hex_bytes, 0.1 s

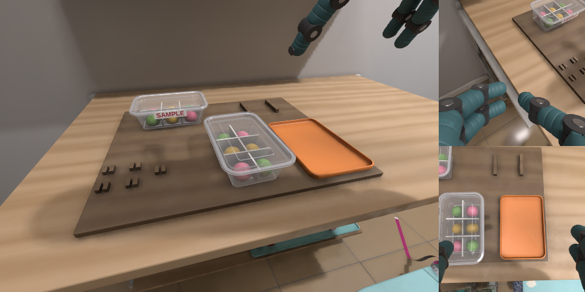R 165 23 259, -6 91 42, 96 -6 26, 126, tips 0 -74 145, 12 73 147, -12 73 147. L -373 61 154, 22 75 62, 94 1 -35, 12, tips 0 15 146, 12 -14 147, -12 -14 147. Base. Head -14 36. Camera 233, 0 59 81, 100 0 0

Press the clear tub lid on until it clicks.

800800800800800800000800800800800800800800800800800800800800800800E6C800800800800800800800800800800800800800800
